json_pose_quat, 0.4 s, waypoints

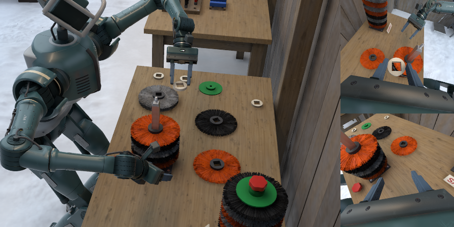R 506 -275 895, 25 70 -67, 94 -33 0, 74. L 472 28 1046, 20 -72 -67, -96 -29 2, 48. Base. Camera 849 -1239 1932, -24 75 -62, 94 33 3
{"right": {"position": [0.506, -0.275, 0.895], "rotation": [0.237, -0.746, -0.527, -0.332], "gripper": 0.074}, "left": {"position": [0.472, 0.028, 1.046], "rotation": [0.250, 0.734, -0.543, 0.322], "gripper": 0.048}, "base": [0.000, 0.000, 0.000]}

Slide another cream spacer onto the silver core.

{"right": {"rotation": [0.236, -0.747, -0.526, -0.332]}, "left": {"position": [0.426, -0.078, 1.074], "rotation": [0.294, 0.654, -0.635, 0.286], "gripper": 0.038}}
